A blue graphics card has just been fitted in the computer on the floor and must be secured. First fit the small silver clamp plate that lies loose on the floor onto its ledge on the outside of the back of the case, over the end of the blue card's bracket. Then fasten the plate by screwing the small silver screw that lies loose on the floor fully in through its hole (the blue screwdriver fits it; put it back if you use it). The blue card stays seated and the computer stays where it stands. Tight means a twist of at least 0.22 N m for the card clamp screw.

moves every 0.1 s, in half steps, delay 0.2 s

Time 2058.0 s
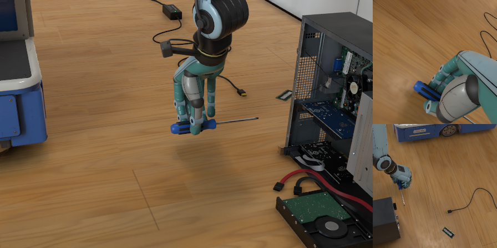C529 R508628484510596473468528590021t519537647i525576649m504576649r486572644l467573630e479462474

R511486497456500487500
R510488499461500488500t499518494i499488496r500499500
R512490500465500488500
R509492501469500490500
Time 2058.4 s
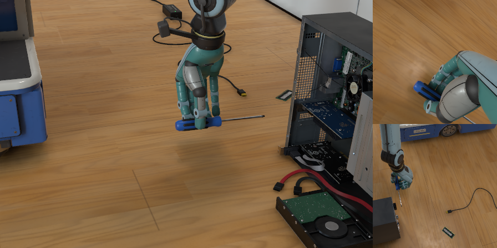C529 R510625482516586452471551581021t519537647i525576649m504576649r486572644l467573630e481457484

R509494501470500491500
R509494501471500489500
R510494499469500490500
R511494497462498489500
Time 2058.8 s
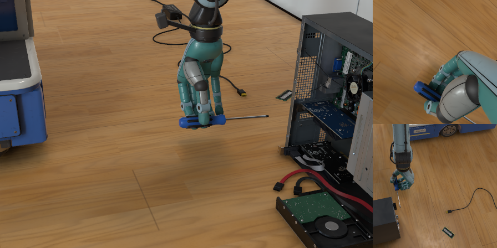C529 R511623482520576439474564572021t518537647i525575649m504576649r485572645l467573630e480456492

R517496496457498485500
R515498498451498484500
R519500500449500483500
R516504501449500483500
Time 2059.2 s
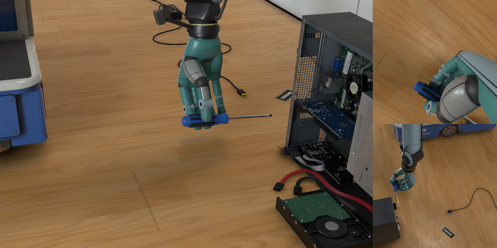C529 R513622481524562425477579557021t518537647i525575649m504576649r485572645l467573630e476460500

R518506502449500483500
R516506501449498483500
R516506501449498483500
R515506502449498483500
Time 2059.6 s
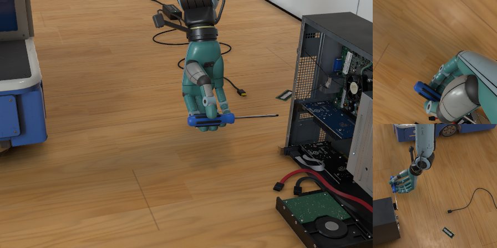C529 R515622480528538412485592535021t518537647i525575649m504576649r485572645l467573630e470471509

R512506503456498484500
hold
hold
hold
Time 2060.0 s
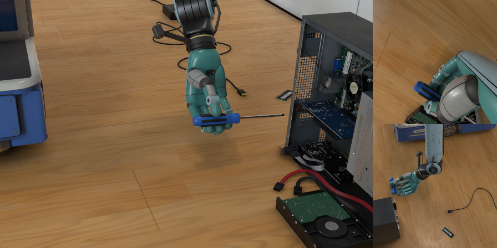C529 R518622480530515406492599513021t518537647i525575649m504576649r485572645l467573630e463485515

hold
hold
R507502500499498497500
R514504499500496496500
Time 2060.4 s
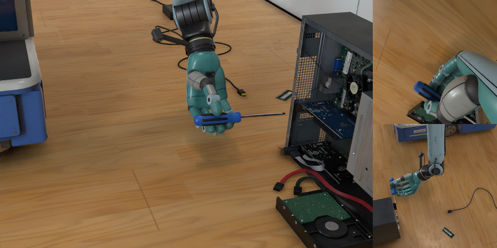C529 R518622480531512406493599511021t518537647i525575649m504576649r485572645l467573630e462487515

R521504501500496496500t501518495r500497499
R521500504
hold
R508498502
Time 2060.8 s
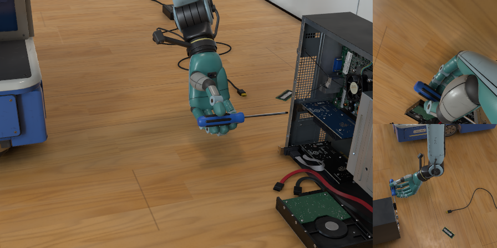C529 R520622480533512406495599511021t518537647i525575649m504576649r485572645l467573630e462488515

hold
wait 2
R504498500
R509498501499498502500
hold
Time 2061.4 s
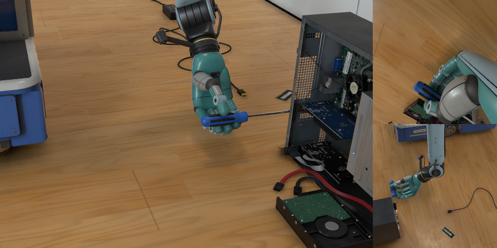C529 R521622480533512406495599511021t518537648i525575649m504576649r485572645l467573630e462489515

R506498499
R503498499499500502500
hold
hold
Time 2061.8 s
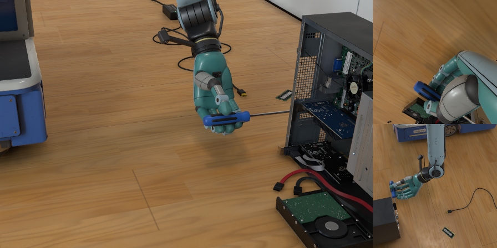C529 R523622480534512407494599510021t518537648i525575649m504576649r485572645l467573630e462489514

hold
hold
R500502500
hold
hold
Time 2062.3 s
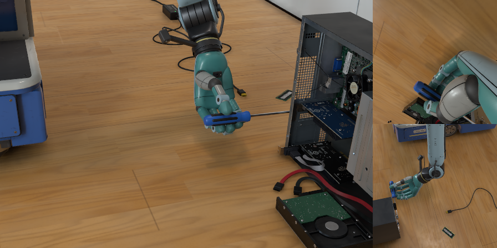C529 R523622480533511406494599510021t518537648i525575649m504576649r485572645l467573630e462489514

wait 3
R501498498
R503498499
R506498501
R506498501
hold
hold
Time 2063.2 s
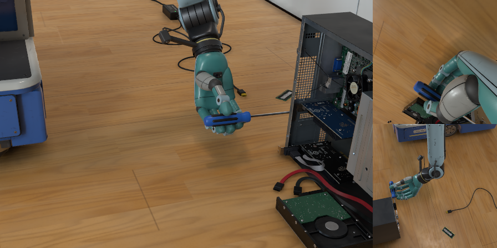C529 R523622480533511406493599510021t519537648i525575649m504576649r485572645l467573630e462490514

R505502496503496495500
R507506493505492491500
R505504491513492494500
R505500496521494501500
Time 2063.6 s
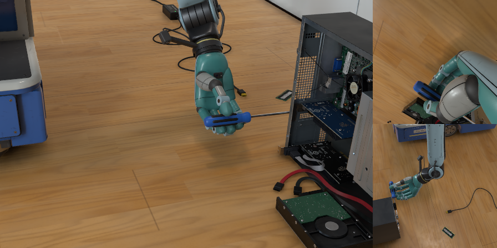C529 R523622480534512407494599510021t519537648i525575649m504576649r485572645l467573630e462490514

R506494499527496505500
R505492503528500508500
R503492511522508506500
R502494520511516505500
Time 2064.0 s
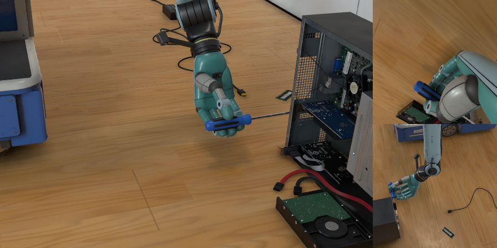C529 R523623479537523410493597521021t519537648i525575649m504576649r485572645l467573630e465482511

R504498521492516498500
R504504517475512491500
R504508509461506488500
R504506505455502486500
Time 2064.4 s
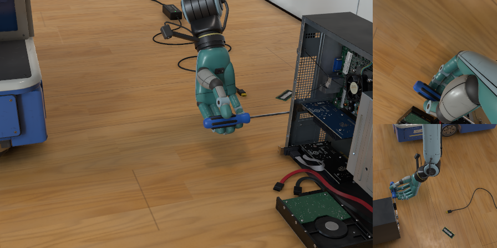C529 R523623481530523408494597522021t519537648i525575649m505576649r485572645l467573630e465484513

R504498500463496491500
R503490495475492499500
R503488495
R504490498495494504500
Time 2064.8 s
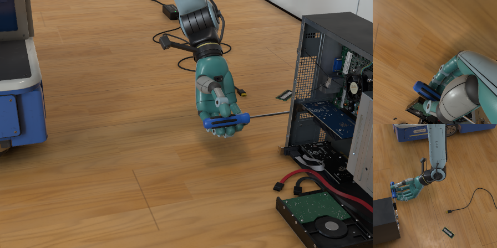C529 R523623481531503405498600503021t519537648i525575649m505576649r485571644l467573630e458498515

R503496499499496502500
hold
hold
hold
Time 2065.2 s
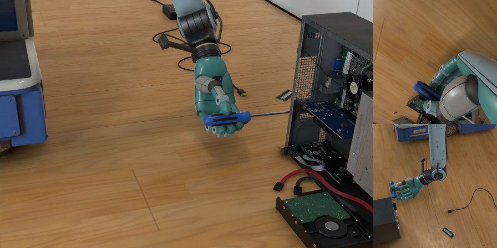C529 R523622481533502406496600500021t519537648i525575649m505576649r485572644l467573630e458498515

R506498501
hold
hold
hold
R505494510500506500500t499518494m501494498r500499500
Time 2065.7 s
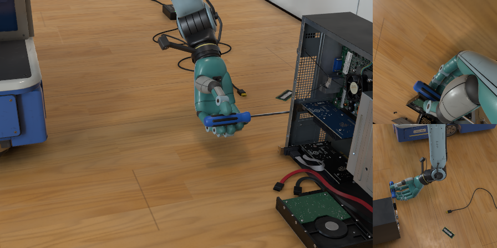C529 R523622480533502406496600500021t519537648i525575649m505576649r485571644l467573630e458498515

R506490518502510501500
R506488518513510506500
R504486512530506509500
R506486506542504512500
R507484500547502512500
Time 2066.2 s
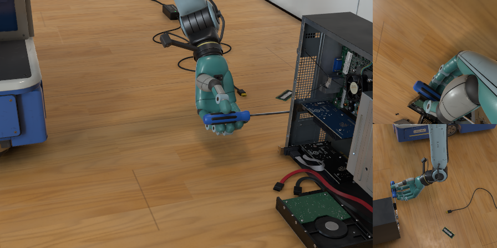C529 R523622482530504405494600503021t519537648i525575649m505576649r485572645l467573630e459495515

R507482493535496512500
R509480482519490512500
R508486486494488506500
R508496491474492496500t498518495r500497499
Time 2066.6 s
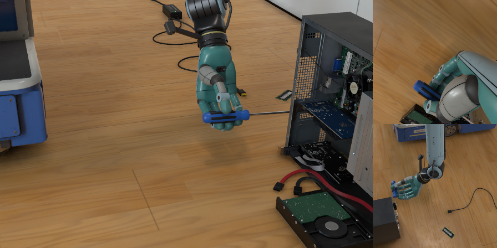C529 R523621482529526408488596523021t519537647i525575649m505576649r485572645l467573630e467480512

R506504499460494489500
R505508503456496484500
R503510507467498482500
R502514508481502481500
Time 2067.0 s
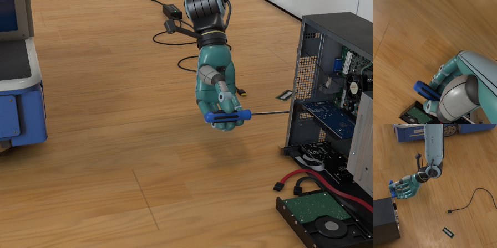C529 R523620480533518407486598514021t519537648i525575649m505576649r485572645l467573630e465484513

hold
hold
R505502503
hold
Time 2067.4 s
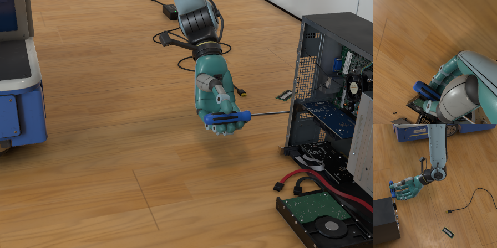C529 R523622480533502406495600500021t519537648i525575649m505576649r485571645l467573630e458497515

hold
hold
R505502508501502494500
R504506512505506491500
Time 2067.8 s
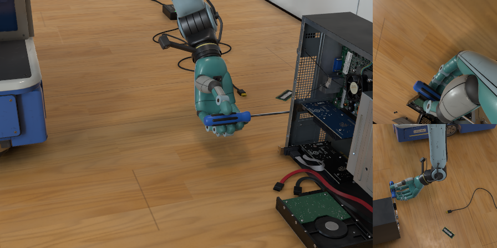C529 R523622481533501406496600500021t519537648i525575649m505576649r485571645l467573630e457498515

R504504512518506494500
R506496509532504501500
R507490504542500507500
R507486500548498511500
